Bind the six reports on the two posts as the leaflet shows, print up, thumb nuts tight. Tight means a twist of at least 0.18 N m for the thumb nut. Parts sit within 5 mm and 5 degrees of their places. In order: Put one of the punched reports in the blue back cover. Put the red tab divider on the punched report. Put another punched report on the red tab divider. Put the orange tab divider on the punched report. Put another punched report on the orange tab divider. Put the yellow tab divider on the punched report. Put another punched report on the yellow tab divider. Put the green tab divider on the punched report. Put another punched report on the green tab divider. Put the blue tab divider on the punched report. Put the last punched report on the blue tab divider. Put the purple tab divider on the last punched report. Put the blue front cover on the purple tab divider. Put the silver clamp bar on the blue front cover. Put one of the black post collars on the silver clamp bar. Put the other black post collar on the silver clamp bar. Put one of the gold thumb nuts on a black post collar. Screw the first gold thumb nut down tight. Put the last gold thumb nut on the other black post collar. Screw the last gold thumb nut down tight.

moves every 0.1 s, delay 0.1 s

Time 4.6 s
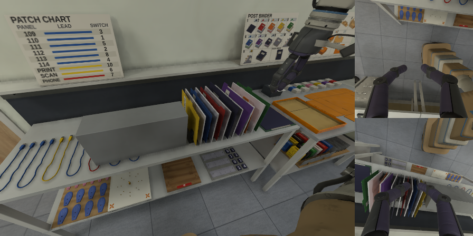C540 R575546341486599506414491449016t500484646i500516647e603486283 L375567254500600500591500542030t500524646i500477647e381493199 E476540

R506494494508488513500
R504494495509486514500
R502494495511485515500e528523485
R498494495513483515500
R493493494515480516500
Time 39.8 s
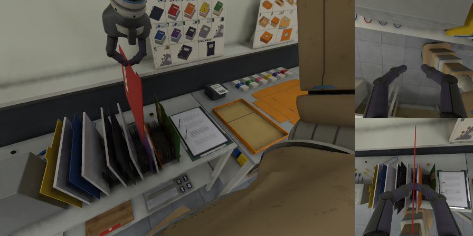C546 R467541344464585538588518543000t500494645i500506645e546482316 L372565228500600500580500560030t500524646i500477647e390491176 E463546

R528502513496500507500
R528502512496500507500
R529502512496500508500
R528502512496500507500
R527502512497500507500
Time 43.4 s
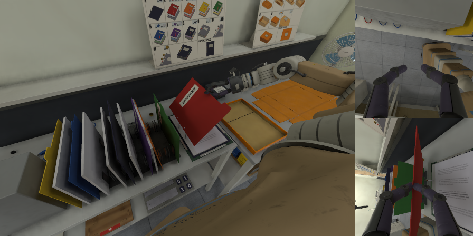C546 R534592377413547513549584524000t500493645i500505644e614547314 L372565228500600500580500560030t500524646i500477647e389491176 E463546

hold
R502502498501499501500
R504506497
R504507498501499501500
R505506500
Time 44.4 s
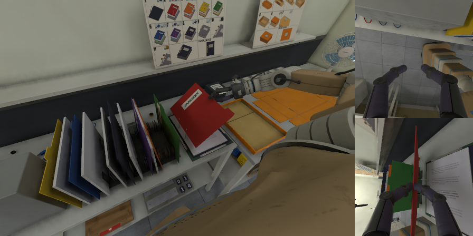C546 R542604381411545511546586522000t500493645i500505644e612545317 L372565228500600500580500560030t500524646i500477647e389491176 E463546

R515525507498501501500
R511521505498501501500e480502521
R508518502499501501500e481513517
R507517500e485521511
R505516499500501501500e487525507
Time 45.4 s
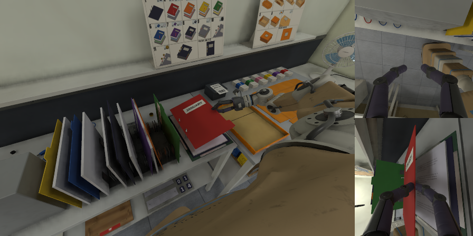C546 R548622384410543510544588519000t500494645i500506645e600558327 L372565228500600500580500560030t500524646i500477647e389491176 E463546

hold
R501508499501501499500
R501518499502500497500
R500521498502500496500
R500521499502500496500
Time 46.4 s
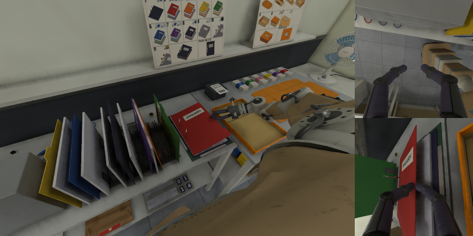C546 R549640384416552513554581524000t500494645i500507646e594568327 L372565228500600500580500560030t500524646i500477647e389491176 E463546

R501501499501500498500
R501499499
hold
hold
Rt500514493i500475485
R501498500500500499500t500505498i500491496
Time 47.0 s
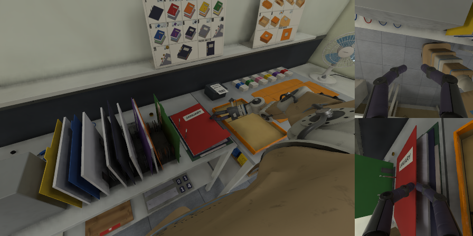C546 R549640384417553513555580524000t500494645i500507646e594567328 L372565228500600500580500560030t500524646i500477647e389491176 E463546

R502498502502500496500t500499500i500501500
R505497502504500493500t500497500i500503500
R507496502504500492500t500496499i500504499e505472507
R507497501504500492500t500490500i500509499e505473505
R504498499502500494500t500491501i500509500e503483503
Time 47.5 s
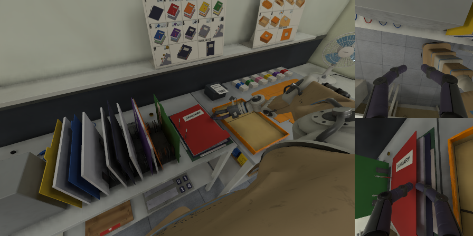C546 R551640385422560516562573528006t500490645i500512646e595560330 L372565228500600500580500560030t500524646i500477647e389491176 E463546

R501498499i500506500e500494502
Ri500502501e499499501
hold
hold
R501481500501499500500i500499500
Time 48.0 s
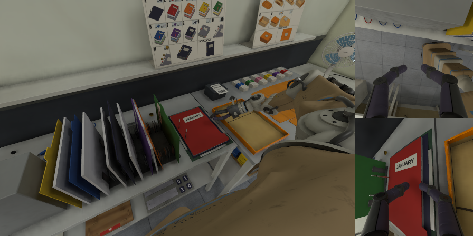C546 R552641385424563517565570528020t500482646i500519647e596555331 L372565228500600500580500560030t500524646i500477647e389491176 E463546

R501464500i500498499e520468491
R494462496501500499500i500499500e527470483
R485467490e524483480
R477468487501499497500t500501500i500497499e520493480
R465464482502499494500i500499500
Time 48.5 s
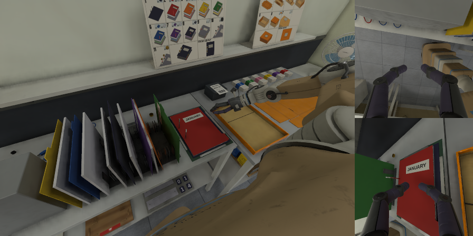C546 R547624383425564519566569530019t500482646i500517647e608544322 L372565228500600500580500560030t500524646i500477647e389492176 E463546

R457460477503499492500i500497499
R456459476504499492500i500500501
R454458477504499492500t500501500i500498500
R454459477503499492500i500501500
R453459477504499493500i500499500
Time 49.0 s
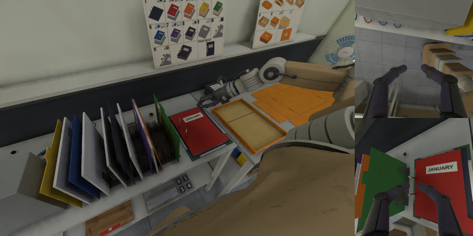C546 R523602371435573523575556536015t500484646i500515646e610542320 L372565228500600500580500560030t500524646i500477647e389491177 E463546

R454460477504500493500i500501500
R454463476503500493500t500501500i500498499
R451469475503499494500t500504499i500493498
R449477474503499495500t500501500i500499500
R446487472502500496500t500499501i500502501
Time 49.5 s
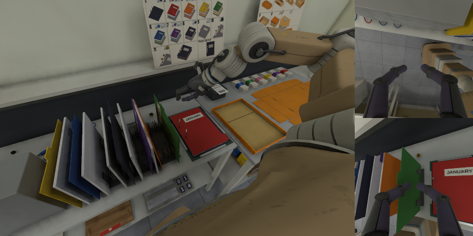C546 R498586359444578528581544540009t500486645i500512645e590528335 L372565228500600500580500560030t500524646i500477647e389491176 E463546

R444494471501500497500
R442499470501500497500
R443500470502500497500
R443500470502500498500e423482498
R444501471501500498500e426486490
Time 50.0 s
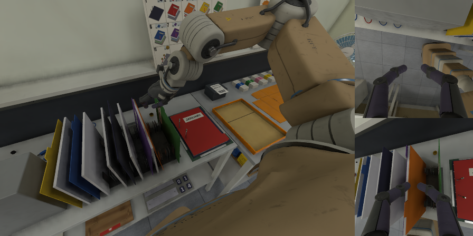C546 R470585345449580530583538541014t500484646i500515647e559517342 L372565228500600500580500560030t500524646i500477647e390491176 E463546

R446501472502500498500e429491483
R455504476502499498500
R473512484
R490515493
R499509499500500501500
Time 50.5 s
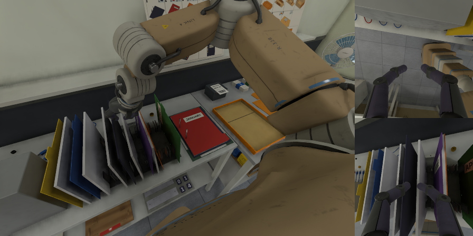C546 R447590334452582532585533542014t500484646i500515647e526515335 L373565228500600500580500560030t500524646i500477647e390491176 E463546

hold
hold
R501499499
hold
hold
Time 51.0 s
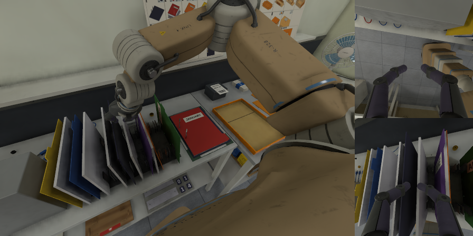C546 R447591333452581532584534542014t500484646i500515647e525515335 L373565228500600500580500560030t500524646i500477647e390491176 E463546

R503499501
R504500501
hold
hold
hold
R502509501
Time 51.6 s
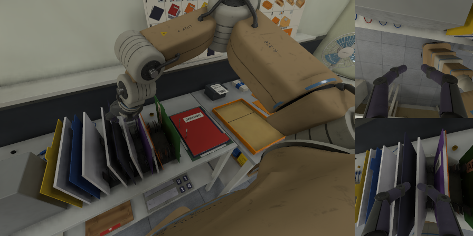C546 R447591334451581532584534542014t500484646i500515647e526516335 L373565228500600500580500560030t500524646i500477647e390491176 E463546

R503518503500501500500t500501500i500499500
R503517502t500505498i500494498
R502512500t500501500i500499500
R501507500t500503499i500496499
R502506499t500499501i500501501
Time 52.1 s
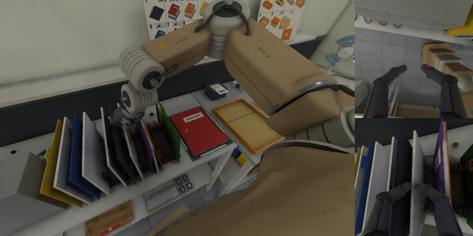C546 R448599335452581532585534541009t500487646i500512646e525521336 L373565228500600500580500560030t500524646i500477647e390491176 E463546

R502506500
R502505500
hold
Rt500501500
Rt500506500i500495500
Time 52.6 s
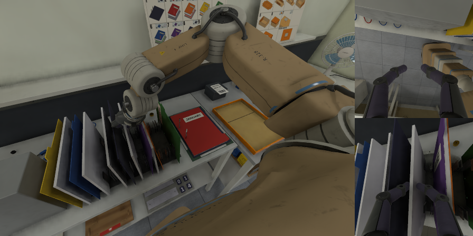C546 R448601335452581532585534541010t500486646i500513647e524522337 L373565228500600500580500560030t500524646i500477647e390491176 E463546

hold
Rt500501499i500495500
Rt500506497i500494497
Rt500515493i500482491
R501499500t500524488i500472483
Rt500526486i500469480
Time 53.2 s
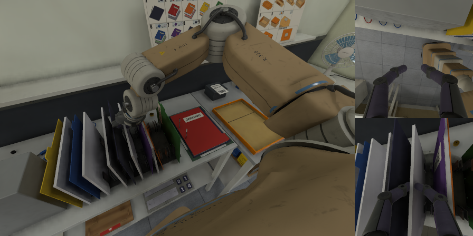C546 R448601335452581532585534541002t500489646i500508646e524523337 L373565228500600500580500560030t500524646i500477647e390491176 E463546

hold
Rt500524487
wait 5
R502492500501500498500
R502485499502500495500
R501477499505500491500
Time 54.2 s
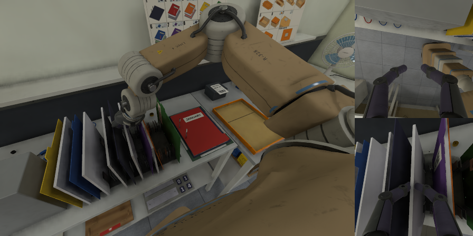C546 R448601334454583533586531542001t500490646i500508646e524522336 L373565228500600500580500560030t500524646i500477647e390491176 E463546

R501472499507500487500e476472475
R500465499507500485500e475464466
R501458498507500486500e478461461
R501459498505500490500e488463464
R501466499502500495500e497470472
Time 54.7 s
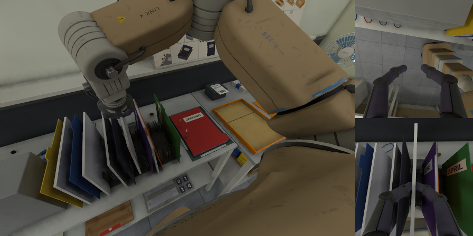C546 R448582335475587543590504544000t500491646i500508646e513502319 L373565228500600500580500560030t500524646i500477647e390491176 E463546

R502470500501500498500e501478481
R502470500501500499500
R502470500
R501469499e504486486
R501469499e504484482
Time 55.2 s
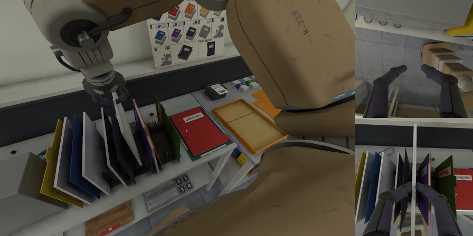C546 R448566335477587544590501544000t500491646i500508646e515492311 L373565228500600500580500560030t500524646i500477647e390491176 E463546

R502468499e504485484
R502469500
R503469501
R502469500
R503469500
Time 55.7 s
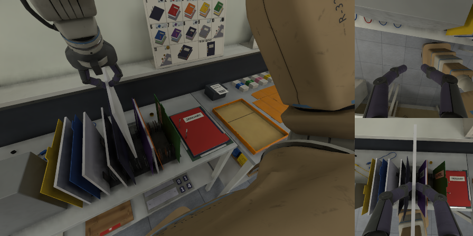C546 R448550335477587544590501544000t500491646i500508646e518485304 L373565228500600500580500560030t500524646i500477647e390491176 E463546

R510467503499500502500e511488490
R518466507498500504500
R525479510498500506500
R528493512497500507500
R528500513496500507500
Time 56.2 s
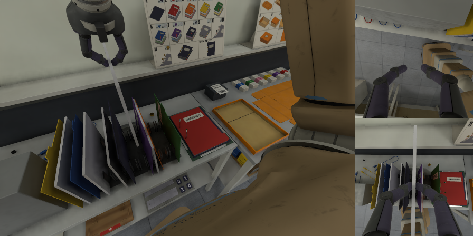C546 R457538339470586541589510544000t500491646i500508646e533479307 L373565228500600500580500560030t500524646i500477647e390491177 E463546

R528502513496500507500
R527502511496500507500
R528501511496500508500t500521488i500468479
R529501512497500508500
R530501513497500508500
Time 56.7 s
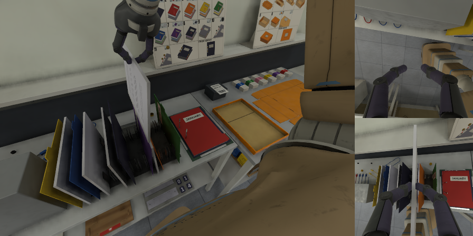C546 R470540346458583535587526543000t500491646i500508646e555484320 L372565228500600500580500560030t500524646i500477647e390491176 E463546

R529501512496500507500
R528501512496500507500
R528502512496500507500e537519509
R528502512496500507500e535520506
R528501512496500507500e535523505
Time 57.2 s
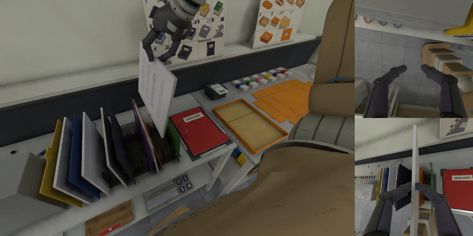C546 R485542353447579529582540540001t500491646i500508646e576494326 L372565228500600500580500560030t500524646i500477647e390491176 E463546

R528501512496501508500
R528502512496501508500
R530502513496500508500e530533504
R538504517495500510500
R546509521494500513500
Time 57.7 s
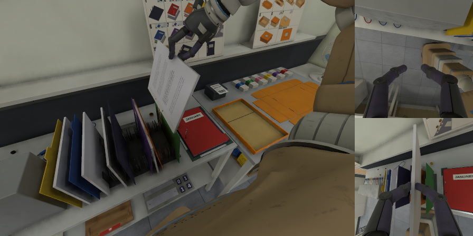C546 R501544361435572523575556536001t500491646i500508646e595512327 L372565228500600500580500560030t500524646i500477647e390491176 E463546

R545518520494500513500
R537528516495500511500
R528538513496500509500
R522544509496500508500
R521548508496501508500
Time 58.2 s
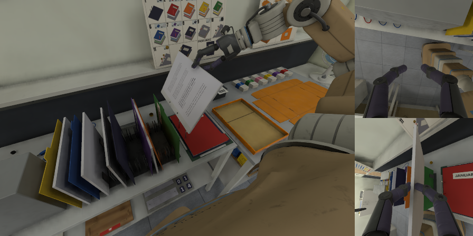C546 R517559369422560517563572531001t500490646i500508645e608534322 L372565228500600500580500560030t500524646i500477647e389491176 E463546

R521547508497501508500
R520544507497500507500
R517540506497500506500
R510532503498500504500
R504523500
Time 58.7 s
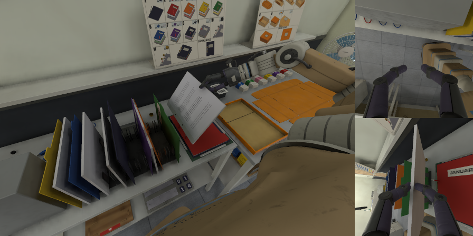C546 R527585374415551514553581526001t500490646i500508645e614548314 L372565228500600500580500560030t500524646i500477647e389491176 E463546

R501511498
R500501498
hold
hold
hold
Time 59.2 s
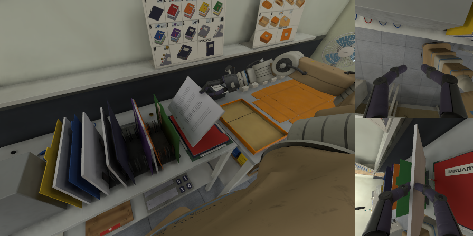C546 R528589374415551514553581525001t500490646i500508645e614549314 L372565228500600500580500560030t500524646i500477647e389491176 E463546

R500497499500500501500
R502499499e500497499
R506503500501499502500e501496499
R507504501e501495501
R506503501501499501500
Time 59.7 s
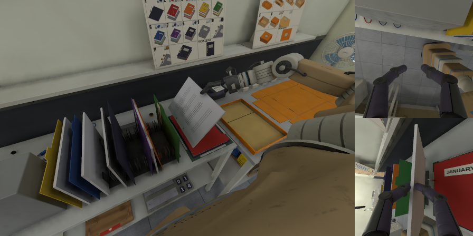C546 R530591375414550514552581527001t500490646i500508645e615547313 L372565228500600500580500560030t500524646i500477647e389491176 E463546

R507505502500499501500
R511509504498500501500
R516514506497501502500e498494504
R520518508497501502500t500523487i500469481e497492507
R521522508496501502500e494493510
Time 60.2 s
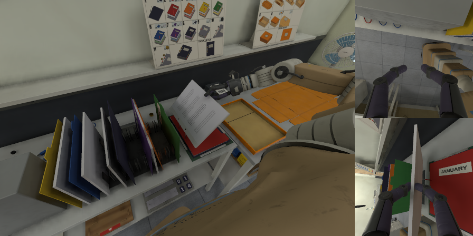C546 R537598378413548512550583524001t500491646i500508645e614545315 L372565228500600500580500560030t500524646i500477647e389491176 E463546

R520524508496501502500
R516522506497501502500
R512519505497501501500
R509517503498501501500
R508516503498501501500t500521489i500467479e488504512
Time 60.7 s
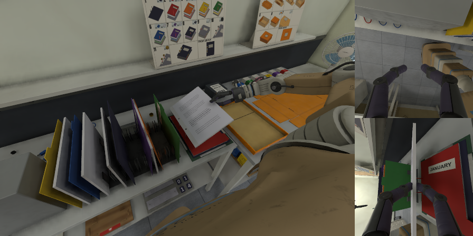C546 R545611382412546509547586518000t500492645i500509646e608544322 L372565228500600500580500560030t500524646i500477647e389491176 E463546

R507515502498501501500e488509511
R507516503499501501500e487515510
R506516502499501501500
R506518501
R504517501
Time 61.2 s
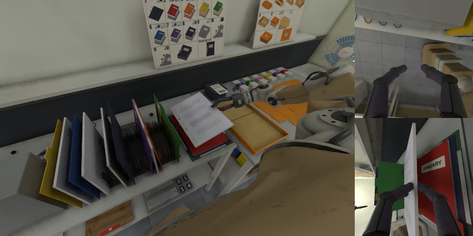C546 R548620384411545508546588514000t500493645i500510647e602553327 L372565228500600500580500560030t500524646i500477647e389492176 E463546

R503516500
R503511499t500519490i500466477
R502505499
hold
hold
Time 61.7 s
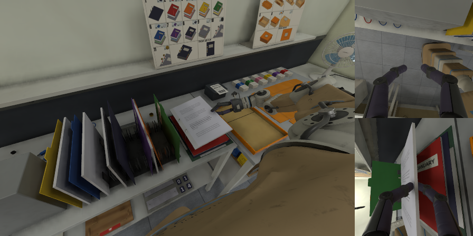C546 R548626384411545509546588514000t500493645i500510647e599560327 L372565228500600500580500560030t500524646i500477647e389491176 E463546

hold
R502507500501500498500
R502518500502499496500
R501523499502499495500
R501523500503500495500
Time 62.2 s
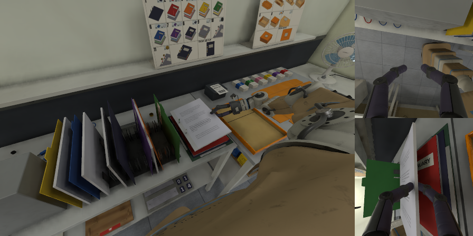C546 R548633384413548509549586516001t500493645i500510647e596565327 L372565228500600500580500560030t500524646i500477647e389491176 E463546

R501520500504500493500t500518491i500465476
R501514500504499491500
R502507500
hold
R501499500501500498500
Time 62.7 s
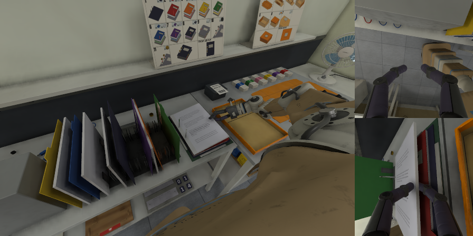C546 R548641384417555510556580520001t500493645i500511648e594565329 L372565228500600500580500560030t500524646i500477647e389491176 E463546

R501498500
hold
Rt500513494i500471482
R502499500t500504498i500489495
R502499501501500499500t500499500i500501500
R504497502503500496500t500497500i500503500
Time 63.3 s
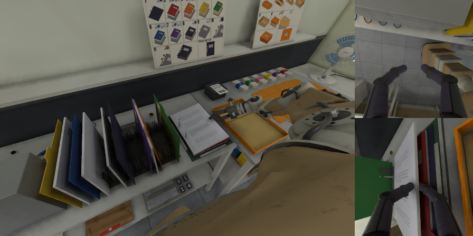C546 R548641384418556510557580520003t500493645i500512648e594565329 L372565228500600500580500560030t500524646i500477647e389491176 E463546

R506496503504499493500t500495500i500504499
R508496503504499491500t500490500i500506498
R507497501504499492500t500492501e506478503
R505497500502500495500i500502499
Ri500500499
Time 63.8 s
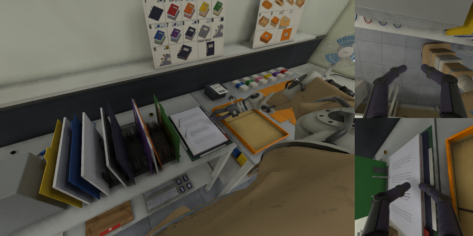C546 R552640386425565514566571526020t500483645i500519647e596554331 L372565228500600500580500560030t500524646i500477647e389491176 E463546

R500498499500500499500i500499500
Ri500499500
hold
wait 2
R499498498
R498498497
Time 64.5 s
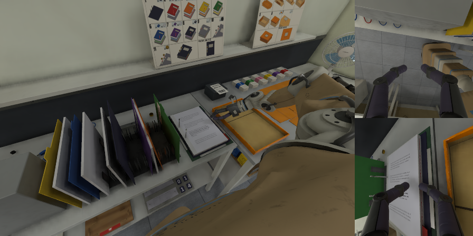C546 R552640386426566514567570526020t500482646i500518646e596554331 L372565228500600500580500560030t500524646i500477647e389491176 E463546

hold
hold
R501480501
R501464501i500499500e518473490
R493459494501500498500e526474482
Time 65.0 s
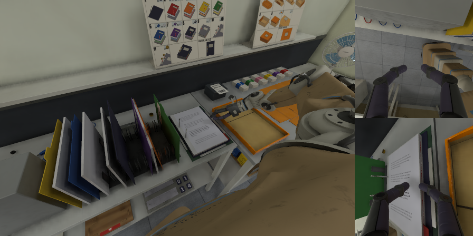C546 R552635386426566514567570525020t500482646i500518646e600548329 L372565228500600500580500560030t500524646i500477647e389491176 E463546

R482461486502499495500i500499500e525483479
R470462478503497491500t500503499i500496498
R462460472503497487500t500501500i500499500
R458458470504497485500t500502499i500497499
R458459470505497486500t500500501i500500501
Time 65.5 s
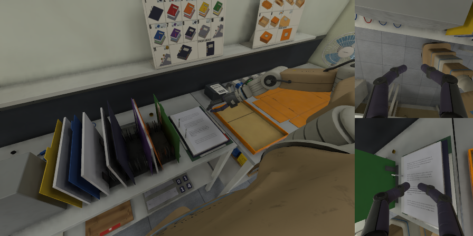C546 R540617378434573516574560530016t500484645i500516646e610543319 L372565228500600500580500560030t500524646i500477647e389491176 E463546

R458460470505497486500t500501500i500498500
R457459470505498486500t500500501i500500501
R455458469505498486500t500502499i500497499
R455460469505498486500t500499500i500501500
R454465468504498486500t500500501i500501500
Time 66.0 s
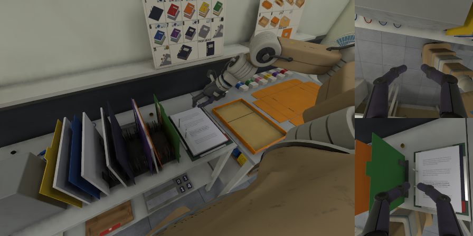C546 R519597362454586522585536538014t500484646i500514646e601535329 L372565228500600500580500560030t500524646i500477647e389491176 E463546

R452471466504498487500t500500501i500501501e424443524
R450482464503499489500e420436508
R449491463503499491500e416441494
R449497464503499492500e417460488
R448500463502499493500e416475482
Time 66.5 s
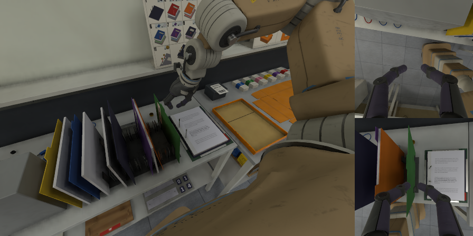C546 R491584343475592530590511542014t500485646i500515647e553502335 L372565228500600500580500560030t500524646i500477647e390491176 E463546

R450503463502498493500e422482473
R454503466502498494500e431488467
R470502477502499496500
R490500491
hold
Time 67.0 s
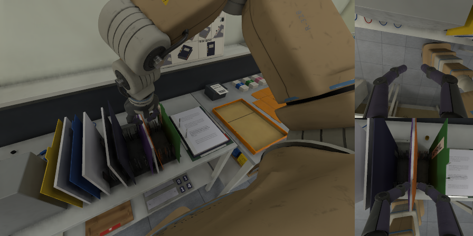C546 R470586328485593533590499544014t500485646i500515647e525497323 L373566228500600500580500560030t500524646i500477647e390491177 E463546

R503499501
hold
hold
R501499499
hold
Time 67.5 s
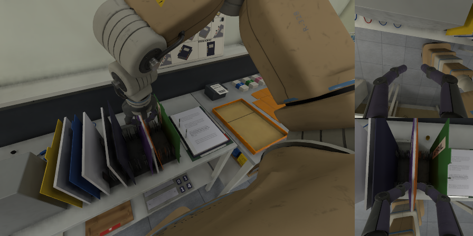C546 R469586328484593533590499544014t500485646i500515647e524497323 L372565228500600500580500560030t500524646i500477647e390491176 E463546

R503499500
hold
R502499500
hold
R502503500
